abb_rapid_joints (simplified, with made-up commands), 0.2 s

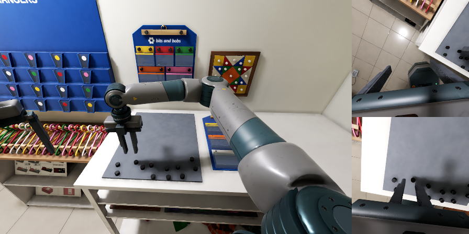R joints 94 33 -90 102 -87 92 103, 599 -142 885, 0 -1 -100, -55 -83 1, 32. L joints 107 33 -90 96 106 -98 65, 608 157 1018, 0 0 -100, 0 -100 0, 128. Torso joints 597. Base. Head -35 33. Camera 129 -51 1342, 68 -48 -55, -57 -82 0
T_ROB_R: MoveAbsJ [93.9,32.8,-90.2,102.4,-86.6,91.5,103.1], v10, fine, tool0;
T_ROB_R: g_MoveTo 32.2;
T_ROB_L: MoveAbsJ [107.4,32.6,-89.9,96.0,105.5,-97.8,64.6], v10, fine, tool0;
T_ROB_L: g_MoveTo 128.0;
Set_torso [596.8];
Set_base [0.0,0.0,0.0];
Set_head [-35.0,32.9];

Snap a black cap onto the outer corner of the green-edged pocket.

T_ROB_R: MoveAbsJ [92.1,26.0,-91.4,97.3,-88.4,89.3,108.1], v300, fine, tool0;
T_ROB_L: MoveAbsJ [107.3,32.6,-90.0,96.2,105.4,-97.6,64.7], v10, fine, tool0;
Set_torso [599.1];
Set_base [-0.1,0.0,0.0];
Set_head [-34.9,33.0];
